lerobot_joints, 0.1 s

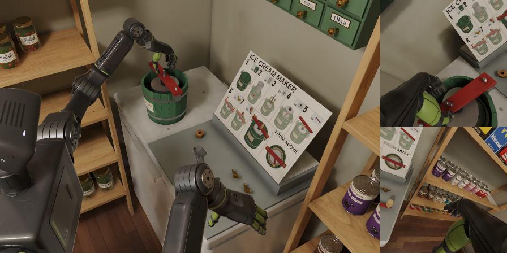R joints 101 25 -76 98 -113 95 -111, 523 -52 1112, 0 0 -100, 100 0 0, 96, tips 15 -12 123, 21 106 124, 4 106 125, -13 107 122, -28 104 102. L joints 5 75 42 79 63 -94 -4, 357 680 1083, 0 -1 -100, -92 -38 1, 44, tips 15 -16 125, 21 -76 126, 4 -75 125, -13 -76 122, -28 -75 110. Torso joints 405. Base. Camera 384 -481 1852, 5 72 -69, 100 -7 0
{"right_j1.pos": 100.5, "right_j2.pos": 25.2, "right_j3.pos": -76.4, "right_j4.pos": 98.0, "right_j5.pos": -113.3, "right_j6.pos": 94.7, "right_j7.pos": -111.0, "right_grip.pos": 100, "right_thumb_x.pos": 14.9, "right_thumb_y.pos": -12.0, "right_thumb_z.pos": 123.1, "right_index_x.pos": 21.1, "right_index_y.pos": 105.6, "right_index_z.pos": 124.2, "right_middle_x.pos": 3.9, "right_middle_y.pos": 106.3, "right_middle_z.pos": 125.3, "right_ring_x.pos": -12.5, "right_ring_y.pos": 106.7, "right_ring_z.pos": 121.6, "right_little_x.pos": -28.2, "right_little_y.pos": 104.3, "right_little_z.pos": 102.2, "left_j1.pos": 5.4, "left_j2.pos": 75.2, "left_j3.pos": 42.5, "left_j4.pos": 78.5, "left_j5.pos": 62.9, "left_j6.pos": -94.4, "left_j7.pos": -4.2, "left_grip.pos": 46, "left_thumb_x.pos": 15.2, "left_thumb_y.pos": -16.1, "left_thumb_z.pos": 124.6, "left_index_x.pos": 21.3, "left_index_y.pos": -75.5, "left_index_z.pos": 125.5, "left_middle_x.pos": 4.1, "left_middle_y.pos": -74.9, "left_middle_z.pos": 125.3, "left_ring_x.pos": -12.8, "left_ring_y.pos": -75.5, "left_ring_z.pos": 122.1, "left_little_x.pos": -28.0, "left_little_y.pos": -74.7, "left_little_z.pos": 109.7, "t1.pos": 405.3, "forward.pos": 0.0, "left.pos": 0.0, "turn_left.pos": 0.0}

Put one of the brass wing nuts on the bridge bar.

{"right_j1.pos": 100.5, "right_j2.pos": 25.2, "right_j3.pos": -76.4, "right_j4.pos": 98.0, "right_j5.pos": -113.3, "right_j6.pos": 94.7, "right_j7.pos": -111.0, "right_grip.pos": 100, "right_thumb_x.pos": 14.9, "right_thumb_y.pos": -12.0, "right_thumb_z.pos": 123.1, "right_index_x.pos": 21.1, "right_index_y.pos": 105.6, "right_index_z.pos": 124.3, "right_middle_x.pos": 3.9, "right_middle_y.pos": 106.3, "right_middle_z.pos": 125.3, "right_ring_x.pos": -12.6, "right_ring_y.pos": 106.7, "right_ring_z.pos": 121.6, "right_little_x.pos": -28.2, "right_little_y.pos": 104.3, "right_little_z.pos": 102.2, "left_j1.pos": 7.6, "left_j2.pos": 80.5, "left_j3.pos": 36.6, "left_j4.pos": 80.1, "left_j5.pos": 67.7, "left_j6.pos": -94.0, "left_j7.pos": 1.8, "left_grip.pos": 48, "left_thumb_x.pos": 15.4, "left_thumb_y.pos": -15.5, "left_thumb_z.pos": 124.6, "left_index_x.pos": 21.3, "left_index_y.pos": -77.5, "left_index_z.pos": 125.5, "left_middle_x.pos": 4.2, "left_middle_y.pos": -76.5, "left_middle_z.pos": 125.7, "left_ring_x.pos": -12.8, "left_ring_y.pos": -77.8, "left_ring_z.pos": 122.0, "left_little_x.pos": -27.9, "left_little_y.pos": -78.7, "left_little_z.pos": 109.6, "t1.pos": 405.3, "forward.pos": -0.1, "left.pos": -0.1, "turn_left.pos": 0.0}
